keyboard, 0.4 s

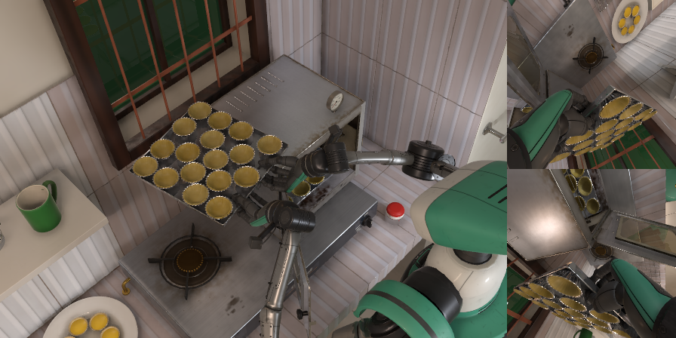R -63 1125 959, -95 -1 31, 0 100 3, 0, tips 16 42 122, 22 52 124, 1 52 125, -12 53 122, -28 52 109. L -131 1111 856, -66 -11 74, 9 -99 -7, 0, tips 17 -58 118, 21 -69 125, 5 -69 125, -12 -69 121, -28 -69 109. Camera 2464, -6 76 64, 100 8 0

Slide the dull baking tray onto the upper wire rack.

R> d1 r2 L> thumb 1 -1 -1 little 1 0 0
